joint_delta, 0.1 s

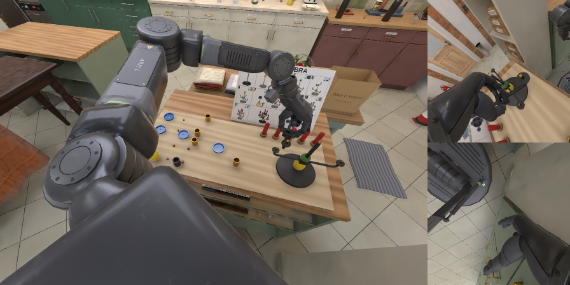R joints -32 12 0 116 0 -107 0, 38 -295 734, -86 -17 -48, 50 -9 -86, 96, tips 15 -12 123, 24 105 124, 6 106 125, -10 40 66, -21 39 60. L joints 99 44 -105 96 115 -48 -32, 476 114 1052, -1 0 -100, -28 96 0, 24, tips 14 -28 123, 24 -68 125, 6 -68 125, -10 -43 56, -22 -42 51. Torso joints 378. Base. Head 44 53. Camera 44 52 1461, 43 42 -80, 69 -72 0

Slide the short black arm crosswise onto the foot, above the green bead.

R501500499494500505500500t500500500i499500500m500500500r500500500l499500501 L533414478454445537664485t503477492i498513496m500511496r500500500l501501500 T503
